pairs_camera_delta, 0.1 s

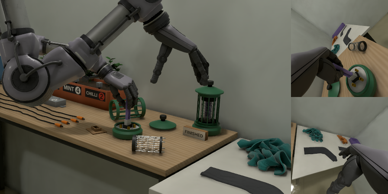R 80 -44 1057, -3 97 25, 99 0 13, 96, tips 15 -12 123, 26 105 124, 5 106 125, -16 106 122, -40 102 103. L -70 34 1619, 29 91 31, -80 6 59, 5, tips 15 -41 121, 22 -61 124, 5 -62 125, -12 -57 122, -30 -58 109. Base. Camera 1362, 4 -97 -25

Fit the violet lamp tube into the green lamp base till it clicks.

R: position x=+0 y=+0 z=+0 | L: position x=+0 y=+5 z=+1 grip=-5 thumb thumb_x=+5 thumb_y=-28 thumb_z=-15 index index_x=-2 index_y=+21 index_z=-9 middle middle_x=+0 middle_y=+13 middle_z=-7 ring ring_x=+0 ring_y=+0 ring_z=+0 little little_x=+0 little_y=+0 little_z=+0 | base forward=+0 left=+0 turn_left=+0.0
